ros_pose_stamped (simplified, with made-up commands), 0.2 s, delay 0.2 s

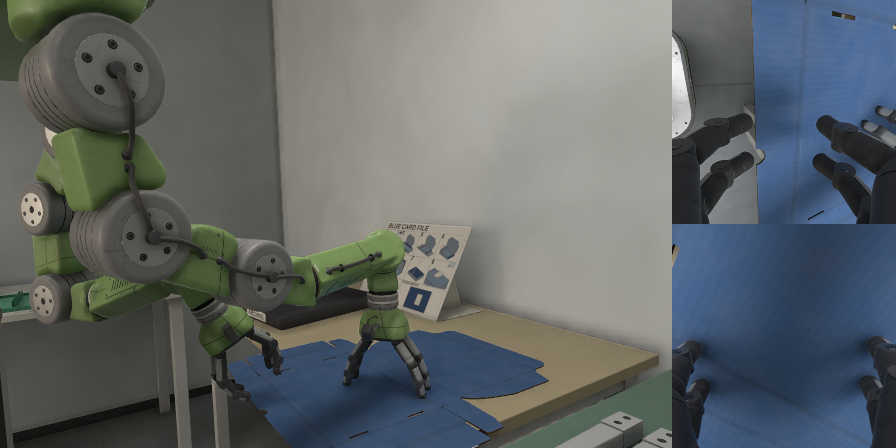R 549 -49 14, 1 0 -100, -57 82 0, 126, tips 18 -75 146, 18 75 146, -18 74 146, -18 -74 146. L 317 34 52, 47 -1 -88, 88 0 47, 51, tips 18 34 147, 18 -34 147, -18 -34 147, -18 34 147. Base. Camera 58 -739 388, 49 87 -7, 87 -50 -4
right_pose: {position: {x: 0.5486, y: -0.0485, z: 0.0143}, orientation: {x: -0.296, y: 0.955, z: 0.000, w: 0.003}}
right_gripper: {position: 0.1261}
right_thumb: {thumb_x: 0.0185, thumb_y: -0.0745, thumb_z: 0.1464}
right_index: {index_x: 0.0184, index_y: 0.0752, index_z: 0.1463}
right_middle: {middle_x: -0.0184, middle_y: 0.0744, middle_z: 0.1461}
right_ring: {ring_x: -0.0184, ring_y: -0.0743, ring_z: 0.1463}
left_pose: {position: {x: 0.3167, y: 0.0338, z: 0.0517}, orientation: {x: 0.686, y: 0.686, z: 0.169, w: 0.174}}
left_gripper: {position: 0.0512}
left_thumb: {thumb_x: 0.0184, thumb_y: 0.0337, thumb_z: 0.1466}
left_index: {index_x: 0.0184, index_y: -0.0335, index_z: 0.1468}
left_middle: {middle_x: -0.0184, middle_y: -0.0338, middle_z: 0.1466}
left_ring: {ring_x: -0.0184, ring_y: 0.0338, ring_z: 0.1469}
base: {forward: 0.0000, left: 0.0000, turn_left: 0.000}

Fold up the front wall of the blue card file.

right_pose: {position: {x: 0.5459, y: -0.0494, z: 0.0036}, orientation: {x: -0.296, y: 0.955, z: 0.000, w: 0.000}}
right_gripper: {position: 0.1187}
right_thumb: {thumb_x: 0.0174, thumb_y: -0.0716, thumb_z: 0.1474}
right_index: {index_x: 0.0184, index_y: 0.0702, index_z: 0.1483}
right_middle: {middle_x: -0.0184, middle_y: 0.0724, middle_z: 0.1471}
right_ring: {ring_x: -0.0184, ring_y: -0.0727, ring_z: 0.1475}
left_pose: {position: {x: 0.3187, y: 0.0357, z: 0.0286}, orientation: {x: 0.687, y: 0.680, z: 0.179, w: 0.181}}
left_gripper: {position: 0.0519}
left_thumb: {thumb_x: 0.0184, thumb_y: 0.0334, thumb_z: 0.1467}
left_index: {index_x: 0.0184, index_y: -0.0339, index_z: 0.1469}
left_middle: {middle_x: -0.0184, middle_y: -0.0341, middle_z: 0.1467}
left_ring: {ring_x: -0.0184, ring_y: 0.0341, ring_z: 0.1470}
